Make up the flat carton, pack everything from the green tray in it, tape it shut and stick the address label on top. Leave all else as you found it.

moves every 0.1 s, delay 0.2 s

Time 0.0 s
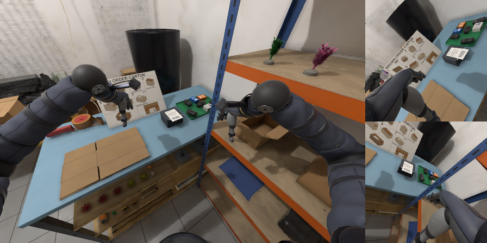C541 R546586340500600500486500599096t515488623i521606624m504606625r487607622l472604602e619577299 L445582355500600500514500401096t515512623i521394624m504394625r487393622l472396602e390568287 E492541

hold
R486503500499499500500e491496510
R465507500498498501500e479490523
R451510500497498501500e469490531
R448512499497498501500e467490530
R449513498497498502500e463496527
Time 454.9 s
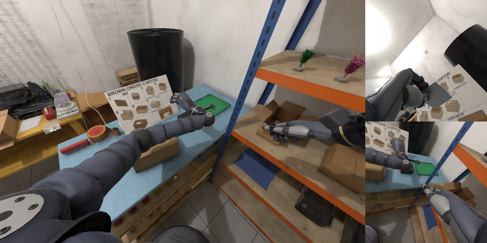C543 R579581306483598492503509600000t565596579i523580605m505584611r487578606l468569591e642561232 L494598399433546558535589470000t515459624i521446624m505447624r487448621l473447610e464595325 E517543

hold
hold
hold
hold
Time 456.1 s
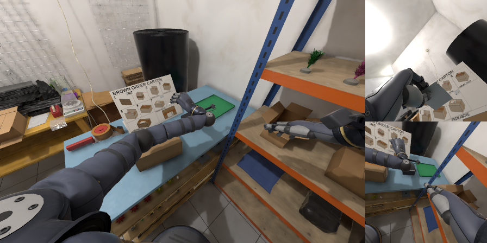C543 R579581306483598492503509600017t560601576i526632607m504633617r484616615l465592600e641561232 L494598399433546558535589470000t515459624i521446624m505447624r487448621l473447610e464595325 E517543

Rm500505495l499505494 Lt501496498m500503498
R498499502500499500500l499503496 L498500498498505500500
R496499506499497501500 L496500496496512501500e472512497
R494499508499496501500l500500499 L494500494495516501500e465518493
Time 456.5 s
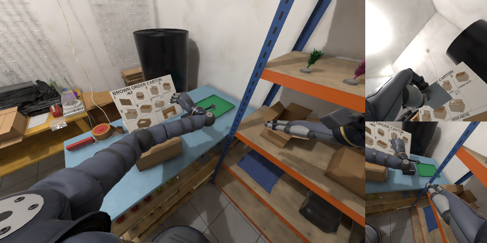C543 R579581306483598492503509600029t555604575i527643597m504653602r483644598l461621588e641561232 L494598399433546558535589470000t515459624i521446624m505447624r487448621l473447610e464595325 E517543

R493498509499496501500 L493499494495517501500e464517491
R494498509499496501500 L493498494495517501500e464511492
R495499509499495501500 L494498493495516501500
R494500508500495501500 L494499493495516501500
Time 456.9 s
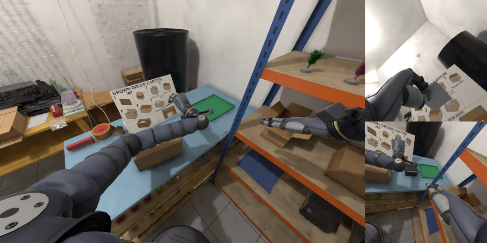C543 R577580309482598490498510599030t555604575i527643597m504654602r483644597l460622585e640562237 L493598398446550568526586457000t515459623i521446624m504448623r487448621l473447610e450601323 E517543

R493500509500495501500 L493500493495517500500
R492500509500495501500 L493499493495517500500
R492500509500495501500 L493499493495516500500
R493500509500495501500 L493499493495516499500
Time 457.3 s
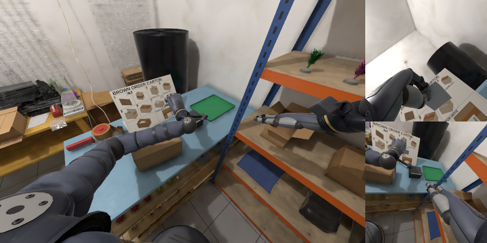C543 R574580313481597487490511599030t555604575i527643597m504654602r483644597l460623585e639563242 L491597395464555575512583445000t515459623i521446624m504448623r487448621l473447610e434602320 E517543

R493501510500495501500 L493499492495517499500t500495499i500504499m500501500e461487490
R492501510500494501500 L493499492495517499500e462483490
R491501510501494501500 L492499492495517498500
R490502511501494501500 L492499491495517498500
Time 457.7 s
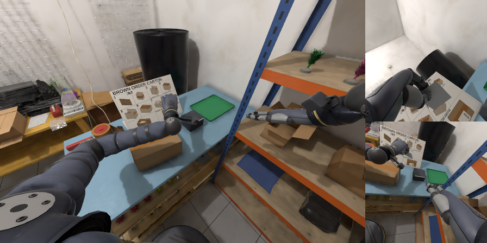C543 R571581317481597486482511598030t555604575i527643597m504654602r483644597l460623585e637564248 L488597392484561578497578438000t515459624i521446624m504447624r487448621l473447610e418599316 E517543

R490503511501493501500 L492499491495517498500
R490503511501493501500 L492499491495516497500
R489504511501493501500 L492499490495516497500
R488504511502492501500 L492500489496517497500
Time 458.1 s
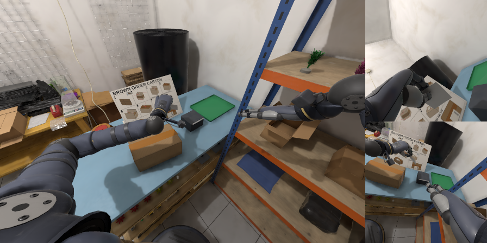C543 R567582321481597485472510596030t555604575i527643597m504654602r483644597l460623585e635566253 L486597388506567574482574435000t515459624i521447624m504447624r487448621l473447610e402591309 E517543

R488505512502491501500 L492500488496517497500
R487506513502491501500 L491500488496517496500
R485507514503490501500 L491500487497517496500
R484508514503489501500 L490500485497517495500
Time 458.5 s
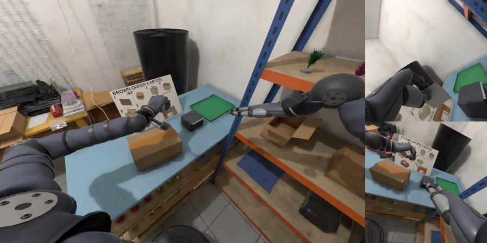C543 R562583326481597484462508592030t555604575i527643597m504654602r483644597l460623585e632568259 L484597383524571567471571436000t515459624i521447624m504447624r487448621l473447610e389581301 E517543

R483509514503489501500 L490500484497516494500
R483510513504489501500 L491500485499514495500
R485509512504490500500 L493501486500512496500
R487508511503492500500 L495501487500510496500
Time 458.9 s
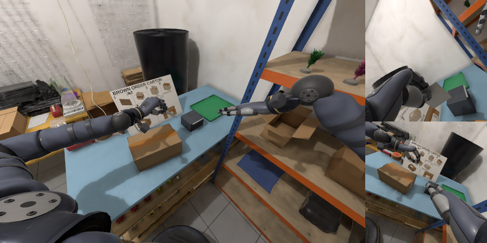C543 R555587333483597485446503584030t555604575i527643597m504654602r483644597l460623585e627571266 L480597375547571553459570442000t515459624i521447624m504447624r487448621l473447610e381573292 E517543

R487508510503492500500 L495501487500510496500
R486510510504491500500 L495502486501509496500
R485511510504490500500 L493502485502508496500
R484511511504489500500 L492502484502508496500e500528477
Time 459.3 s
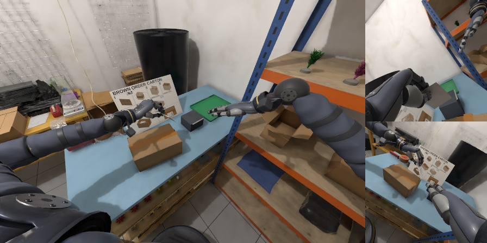C543 R548591338484598488434499575030t555604575i527643597m504654602r483644597l460623585e622574272 L478597369559568544454573450000t515459624i521447624m504447624r487448621l473447610e378574285 E517543

R481514513506488499500e486505513 L491502481504508496500e503533473
R478518514507486499500 L490503478505508495500
R476519515507484499500 L490502475507507494500
R476520515507484498500 L491502475508506494500
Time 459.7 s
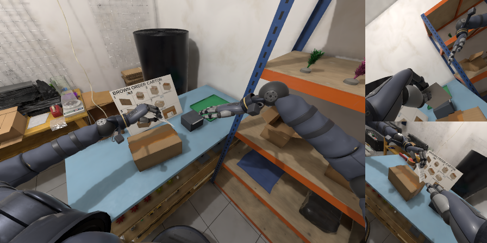C543 R541597343487599492422495562030t555604575i527643597m504654602r483644597l460623585e616577277 L475598361568562539453578459000t515459624i521447624m504447624r487448621l473447610e378587275 E517543

R476520514508485498500 L492503475509505495500
R478519512507486498500 L493502476510503496500
R487513507504491499500 L497501485
R496504502502497500500 L500500495502501499500
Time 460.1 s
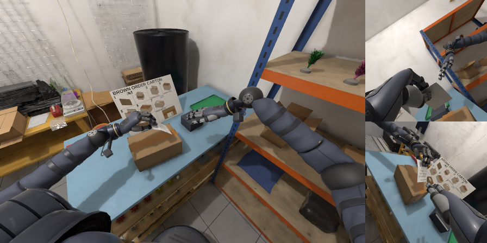C543 R532604350490599499410492544030t555604575i527643597m504654602r483644597l460623585e606581284 L471599351576553538455584470000t515459624i521447624m504447624r487448621l473447610e383601260 E517543

hold
hold
hold
hold
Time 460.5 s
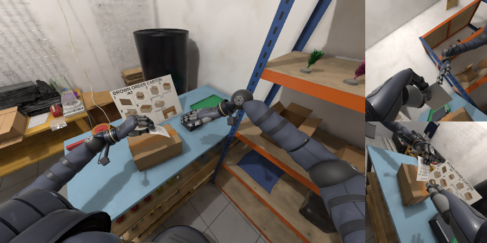C543 R527609352491600503406491533030t555604575i527643597m504654602r483644597l460623585e602582286 L470599346578548540457588478000t515459624i521447624m504447624r487448621l473447610e385605255 E517543

hold
R500499501
hold
hold
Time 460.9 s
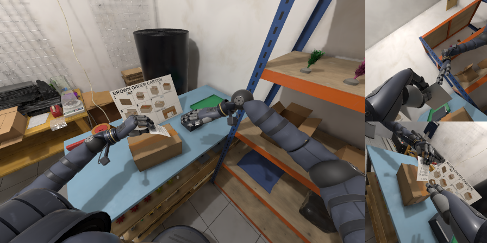C543 R527609352491600503406491533030t555604575i527643597m504654602r483644597l460623585e603582286 L470599346578548540457588478000t515459624i521447624m504447624r487448621l473447610e385605255 E517543

hold
L500504501499500499500
L499510502497499498500
R498502499 L498516502495499498500
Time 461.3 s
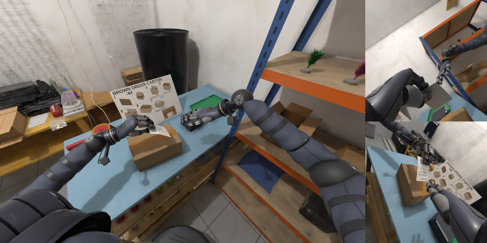C543 R527608353491600503406491533030t555604575i527643597m504654602r483644597l460623585e602582286 L470599346578548540458588478000t515459624i521447624m504447624r487448621l473447610e385605255 E517543

R496504498 L496520502494499498500
R492509497500500501500 L495519501495499500500
R488513496501499502500 L494516498496500503500
R485515494501499502500 L494515497497500504500
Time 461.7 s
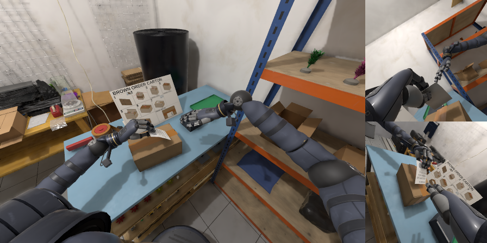C543 R526610352491600503406491533030t555604575i527643597m504654602r483644597l460623585e602582286 L469607347579548538461587471000t515459624i521447624m504447624r487448621l473447610e386607254 E517543

R484516493501500503500 L494514496498500504500
R484517493501500503500 L494512496498500504500
R484517493501500503500 L494511497498500505500
R484517493501500503500 L494509498498500505500
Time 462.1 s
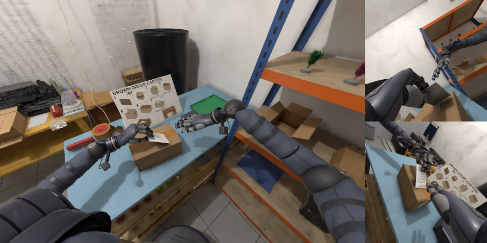C543 R519617350487599504406486532030t555604575i527643597m504654602r483644597l460623585e600587285 L466614346576554536456583467000t515459624i521447624m504447624r487448621l473447610e385605252 E517543

R484516492501499504500 L494508497497500504500e496494498
R484516492502499504500e497511495 L495508497497500504500
R484516492502500504500 L496507497498500504500
R484516492501501504500 L496506498498500504500
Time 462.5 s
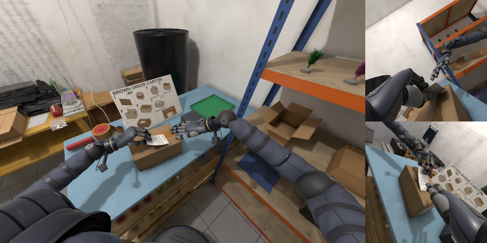C543 R511624346482598506407481531030t555604575i527643597m504654602r483644597l460623585e598594283 L463618344572561533451579464000t515459624i521447624m504447624r487448621l473447610e383602251 E517543

R484517492501500504500 L497505498498500503500
R485518493502500504500 L498503499499500502500
R487519493502500504500
R490517494
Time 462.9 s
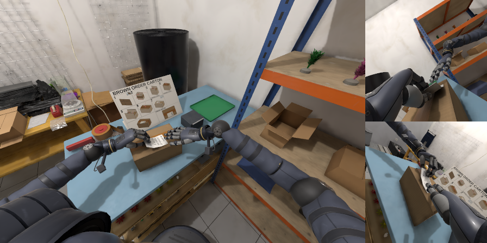C543 R504632343476597508408475531030t555604575i527643597m504654602r483644597l460623585e596599281 L461621343569565532447575462000t515459624i521447624m504447624r487448621l473447610e381599251 E517543

R494516497500500501500
R497513499500500501500
R498509499
R500506499i500501500m500499501
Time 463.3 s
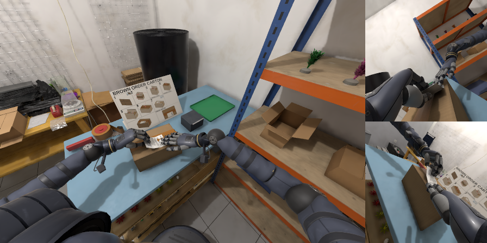C543 R500638341473596509409472531030t555604575i527643597m504654602r483644597l460623585e593605278 L461621344569565532446575462000t515459624i521447624m504447624r487448621l473447610e381598251 E517543

Rr500500501
Ri500499502m501498503r500499502
Ri500497503m501496504
Rm501495505 Lt501496499i500502499
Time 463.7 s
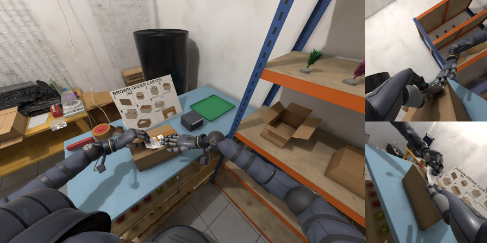C543 R500640341471595510410470531032t555604575i527646595m504656598r482646596l460623585e593606277 L461621344569565532446575462000t515459624i521447624m504446624r487448621l473447610e381598251 E517543

Rm501495505 Lt500499500i500501500m500501500
Lt500501500i500499500m500499500r500499500l500499500
Ri500498503 Lt500502500i500498500m500498500r500497500l500497500
Lt500503500i500496500m500496500r500496500l500496500
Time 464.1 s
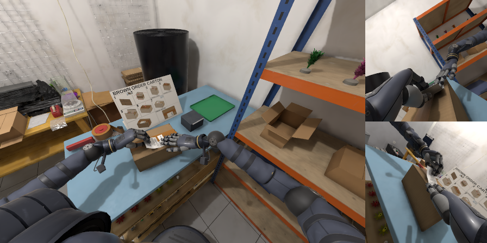C543 R500640341471595510410469531031t555604575i527644596m504655599r482646597l460623585e593606277 L461621344569565532446575462000t515460624i521447624m504446625r487448621l473447610e381598251 E517543

Rr501498502 L500500500t500505500i500495500m500495500r500495500l500495500
Lt500509500i500493501m500493501r500491500l499490500
Ri500498502m502496506r501498502 Lt500510500l499491500
Rm502495506 Lt500508500i500496501l500494500
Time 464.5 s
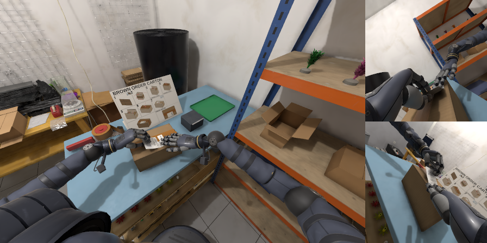C543 R499640341471595510410469531031t555604575i527644596m504655600r482645597l460623585e593606277 L461621344569565532446575462007t515464624i521442624m504442624r487443621l473442610e381598251 E517543

Ri499498502m501494507r500498503 Lt501506500m500498500
Ri499497503m501496505 Lt501503500
Rm501494506 Li500499500
Ri499497503m501496505r500499501 Lt501501500
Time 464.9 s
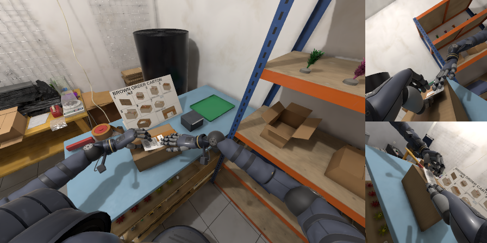C543 R499640341471595510410469531031t555604575i527644596m504655600r483645597l460623585e593606277 L462621344569565532446575462020t515472624i521437625m504437625r487436621l472435610e381599251 E517543

Rr500499501 Lt500497500
Ri500497503m501495506 L500500500
Rm501493507 L497500499
Ri500497504m501492508 L492500497
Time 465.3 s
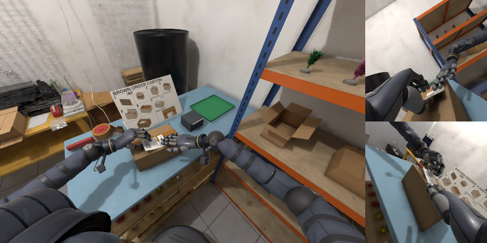C543 R499640341471595510410469531031t555604575i526643596m504655601r482645597l460623585e593606277 L461621344569565532446575462021t515472624i521437625m504436625r487436621l472435610e381598251 E517543

Rm501494506r500499500 L485500494t500499500
L481499491
Rm502494506r501499501 L477496489
R503505500i500498502r501498502 L474493488
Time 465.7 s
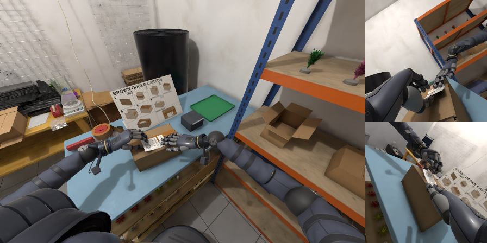C543 R499639341470595510410469531030t555604575i527643597m504654601r482644598l460623585e593606277 L457621341569565532446575462019t515470624i521437625m504436625r487436621l472435610e380598248 E517543

R504505501 L470488486
R505505501 L468484485
R505504501m501493507 L468483484501501499500
Rm500493507r500498503 L469483485e506501479
